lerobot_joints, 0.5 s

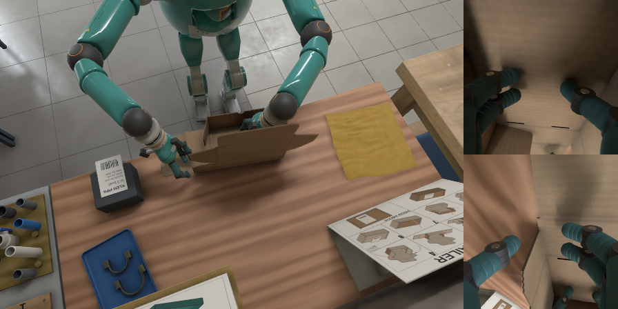R joints 104 63 -54 73 -87 75 38, 691 -196 823, 26 36 -90, -96 13 -23, 41, tips 0 -30 145, 12 29 146, -12 29 147. L joints 114 36 -59 56 -85 89 42, 639 11 802, -8 -33 -94, 100 -5 -6, 40, tips 0 29 145, 12 -28 146, -12 -28 147. Torso joints 301. Base. Camera 990 -130 1646, -35 9 -93, 22 98 1
{"right_j1.pos": 103.8, "right_j2.pos": 62.7, "right_j3.pos": -54.3, "right_j4.pos": 73.5, "right_j5.pos": -87.0, "right_j6.pos": 75.3, "right_j7.pos": 38.0, "right_grip.pos": 33, "right_thumb_x.pos": 0.0, "right_thumb_y.pos": -29.8, "right_thumb_z.pos": 145.1, "right_index_x.pos": 11.5, "right_index_y.pos": 28.9, "right_index_z.pos": 146.4, "right_middle_x.pos": -11.5, "right_middle_y.pos": 28.6, "right_middle_z.pos": 146.7, "left_j1.pos": 113.7, "left_j2.pos": 35.9, "left_j3.pos": -58.9, "left_j4.pos": 56.0, "left_j5.pos": -84.9, "left_j6.pos": 88.9, "left_j7.pos": 42.2, "left_grip.pos": 31, "left_thumb_x.pos": 0.0, "left_thumb_y.pos": 28.6, "left_thumb_z.pos": 145.3, "left_index_x.pos": 11.5, "left_index_y.pos": -27.9, "left_index_z.pos": 146.4, "left_middle_x.pos": -11.5, "left_middle_y.pos": -28.1, "left_middle_z.pos": 146.8, "t1.pos": 301.1, "forward.pos": 0.0, "left.pos": 0.0, "turn_left.pos": 0.0}

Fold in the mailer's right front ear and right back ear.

{"right_j1.pos": 105.7, "right_j2.pos": 58.9, "right_j3.pos": -55.6, "right_j4.pos": 72.5, "right_j5.pos": -90.0, "right_j6.pos": 74.2, "right_j7.pos": 41.2, "right_grip.pos": 33, "right_thumb_x.pos": 0.0, "right_thumb_y.pos": -29.9, "right_thumb_z.pos": 145.1, "right_index_x.pos": 11.5, "right_index_y.pos": 29.1, "right_index_z.pos": 146.4, "right_middle_x.pos": -11.5, "right_middle_y.pos": 28.8, "right_middle_z.pos": 146.6, "left_j1.pos": 112.9, "left_j2.pos": 35.1, "left_j3.pos": -59.4, "left_j4.pos": 54.6, "left_j5.pos": -85.1, "left_j6.pos": 88.4, "left_j7.pos": 41.1, "left_grip.pos": 37, "left_thumb_x.pos": 0.0, "left_thumb_y.pos": 36.7, "left_thumb_z.pos": 147.3, "left_index_x.pos": 11.5, "left_index_y.pos": -27.3, "left_index_z.pos": 147.5, "left_middle_x.pos": -11.5, "left_middle_y.pos": -28.2, "left_middle_z.pos": 146.9, "t1.pos": 300.7, "forward.pos": 0.0, "left.pos": -0.1, "turn_left.pos": 0.0}
